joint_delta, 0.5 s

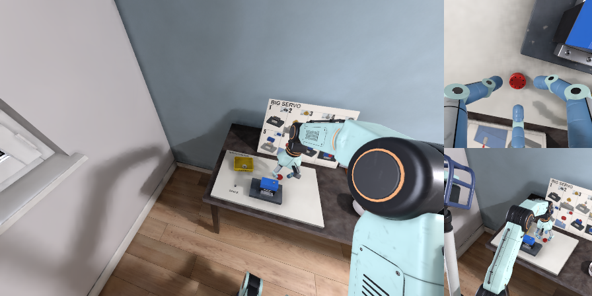R joints -17 35 83 -4 52 -67, 527 166 64, 0 1 -100, 7 100 1, 51, tips 0 -34 146, 29 17 146, -29 17 147. Torso joints 165. Base. Camera 51 246 664, 60 30 -74, 45 -89 0

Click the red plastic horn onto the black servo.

R502507507501483502495t500504501i497498501m504497500 B500500500
